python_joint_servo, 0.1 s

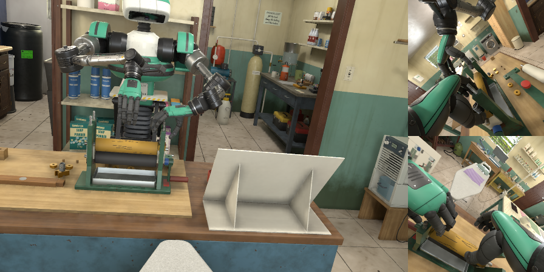R joints 78 16 -73 81 43 -82 60, 578 13 275, 0 -1 -100, 100 2 0, 65, tips 15 7 125, 21 86 125, 4 87 125, -13 87 122, -28 89 109. L joints 62 31 -51 57 112 -79 -77, 560 121 226, 1 -35 -94, -1 94 -35, 51, tips 15 -14 124, 21 -80 125, 4 -81 125, -13 -81 122, -27 -83 109. Torso joints 426. Base. Camera 1789 88 630, -94 14 -31, 11 99 12
right.servo_j([1.354, 0.281, -1.282, 1.417, 0.754, -1.434, 1.044])
right.gripper.move(0.065)
right.move_thumb(0.015, 0.007, 0.125)
right.move_index(0.021, 0.086, 0.125)
right.move_middle(0.004, 0.087, 0.125)
right.move_ring(-0.013, 0.087, 0.122)
right.move_little(-0.028, 0.089, 0.109)
left.servo_j([1.074, 0.542, -0.882, 0.992, 1.957, -1.376, -1.350])
left.gripper.move(0.051)
left.move_thumb(0.015, -0.014, 0.124)
left.move_index(0.021, -0.080, 0.125)
left.move_middle(0.004, -0.081, 0.125)
left.move_ring(-0.013, -0.081, 0.122)
left.move_little(-0.027, -0.083, 0.109)
torso.move(0.426)
base.move(0.000, 0.000, 0.000)

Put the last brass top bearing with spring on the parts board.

right.servo_j([1.327, 0.253, -1.299, 1.388, 0.722, -1.403, 1.060])
right.move_index(0.021, 0.087, 0.125)
left.servo_j([1.073, 0.541, -0.882, 0.991, 1.958, -1.376, -1.351])
left.move_thumb(0.015, -0.013, 0.124)
